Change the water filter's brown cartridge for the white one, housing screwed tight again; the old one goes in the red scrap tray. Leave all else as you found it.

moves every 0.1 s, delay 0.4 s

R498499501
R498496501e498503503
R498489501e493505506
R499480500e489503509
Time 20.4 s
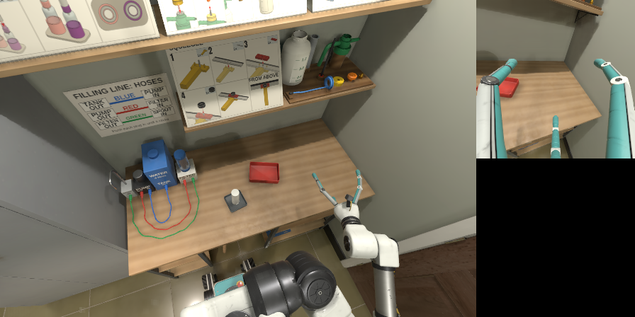C558 R601704347511538592594527478175t500404700i583548700m417548700e598709197

R498471500e490498512
R498466500e493493513
R498468501e494489511
R499470501e494486510
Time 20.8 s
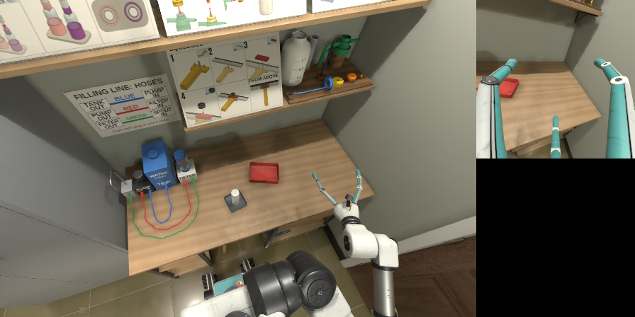C558 R601704347511538592594527478175t500404700i583548700m417548700e597711198

R499474501e491485507
R499482500e489488504
R498490501e491494503
hold
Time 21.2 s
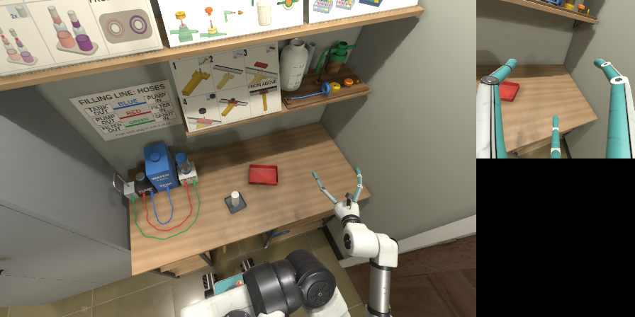C558 R601702348511538592594527478175t500404700i583548700m417548700e594718202

hold
hold
hold
hold
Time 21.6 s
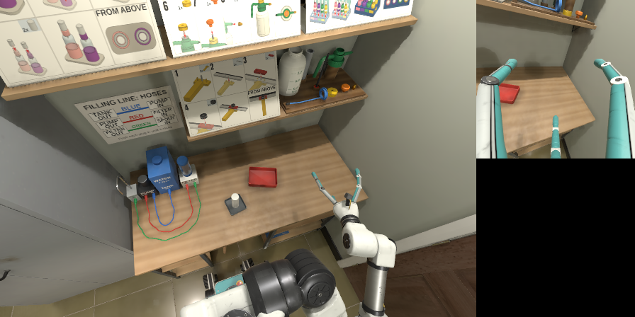C558 R601704348511538592594527478175t500404700i583548700m417548700e591721204

R495499502500499501500
R491500504500498502500
R485501506500496503500
R479502509500494505500
R472502512500492507500
R465503514500490509500
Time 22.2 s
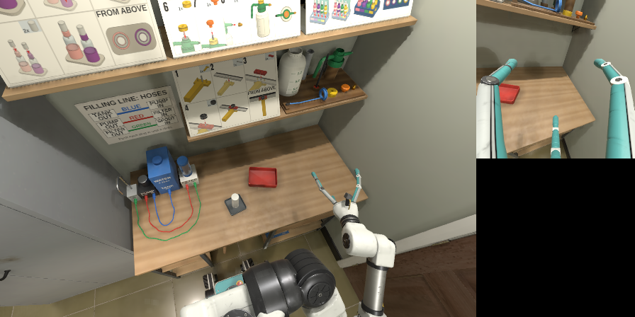C558 R601704348511538592594527478175t500404700i583548700m417548700e590721204

R459503515499488510500e509507519
R451503515499486511500
R445503515498484513500
R439502514498482514500
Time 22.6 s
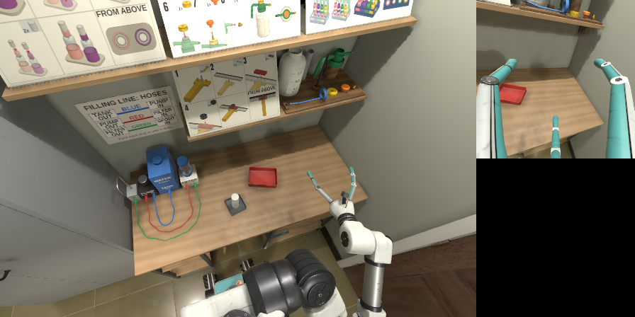C558 R595705351504538592593532483175t500404700i583548700m417548700e592722206

R433501512497480515500
R428499509496478516500
R424498505495476517500
R421496501494475517500
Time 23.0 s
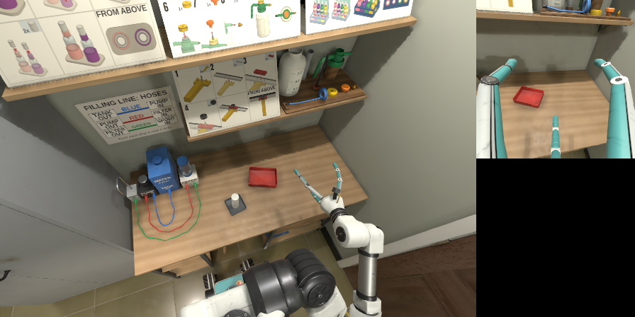C558 R582706354489538592591541494175t500404700i583548700m417548700e594725213

R419495495493473517500
R419493489492472517500e516502543
R419493482490470517500e516500544
R421493476488470516500e516497545
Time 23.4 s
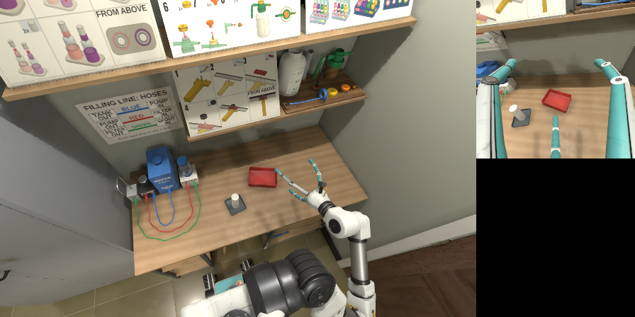C558 R556707358459537584580558514175t500404700i583548700m417548700e599727222

R424492470486469516500e515495547
R429493464484469515500e515492547
R436494460482468513500e514491548
R443495456481468511500e514488548
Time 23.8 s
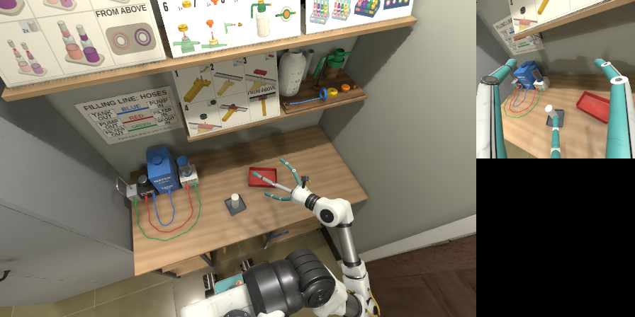C558 R528705354430532564561573530175t500404700i583548700m417548700e604727236

R451496454479469510500e513485547
R459498453476470508500e514481546
R467500454474471506500e515477546
R475502456472473503500e515474544
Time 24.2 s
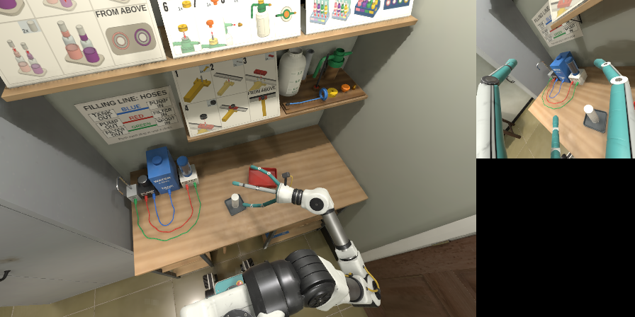C558 R506703343411527536539586533175t500404700i583548700m417548700e609725251

R483505460471475501500e515470541
R491507465469478499500e515467537
R498509471468481497500e516463534
R504511478466485495500e516460531
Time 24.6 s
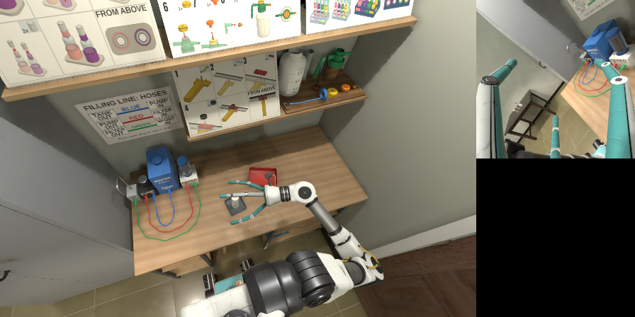C558 R490701326402521497520596521175t500404700i583548700m417548700e614719267

R506510489463490493500e515460527
R495498509452500493500e509468524
R475479533439511494500e500486519
R456465553429518495500e490505516
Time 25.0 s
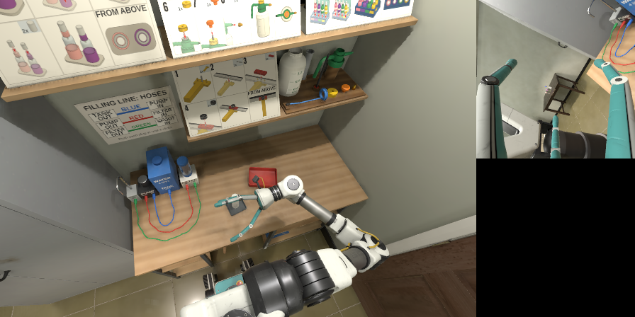C558 R485703310408512462517598490175t500404700i583548700m417548700e618709281

R447461564423520496500e482520514
R445465565419517496500e476527513
R446475561416512497500e473529513
R446487552414507497500
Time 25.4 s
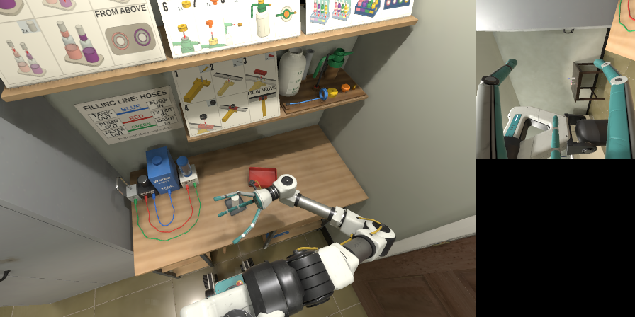C558 R484702310411496455524580445175t500404700i583548700m417548700e621700289

R443500542414503496500
R439510529418500494500
R435515515425498492500
R431516502435497489500
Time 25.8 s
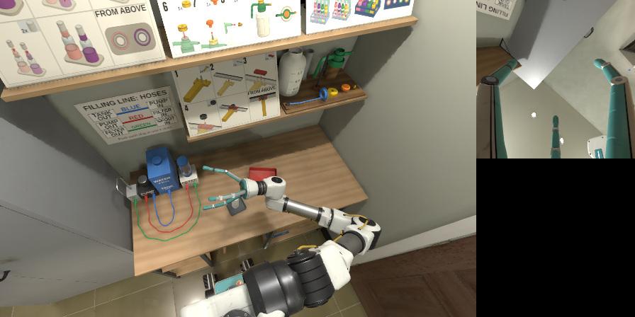C558 R467689333404474487512507401175t500404700i583548700m417548700e613707295

R430514490446496485500
R431513479455495482500
R435513469462494479500e446498543
R440514460467493477500e445492544
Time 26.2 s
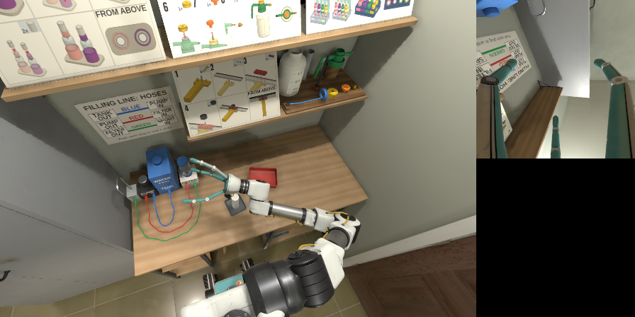C558 R449691346403479511509425434175t500404700i583548700m417548700e601716302

R448515453472493475500e445485544
R456517448476494473500e445481542
R466518445480495472500e446477539
R476519444484496470500e447473537
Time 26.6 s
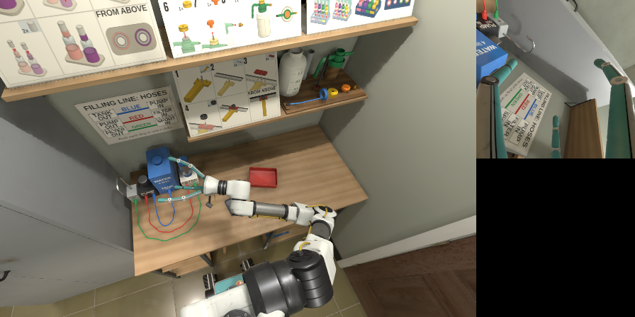C558 R427698342401502511496401485175t500404700i583548700m417548700e583721313

R485520446488497470500e449470534
R494521449492498469500e450467531
R502521454496499469500e452465528
R509520460499500470500e454464524
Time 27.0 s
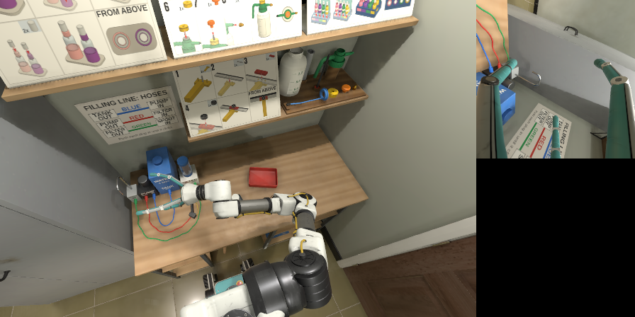C558 R412705326405531499469406513175t500404700i583548700m417548700e565717326

R514519466502501471500e456465520
R518517473505502473500e459465517
R521514479507503475500e462465514
R523511485509504476500e465466512
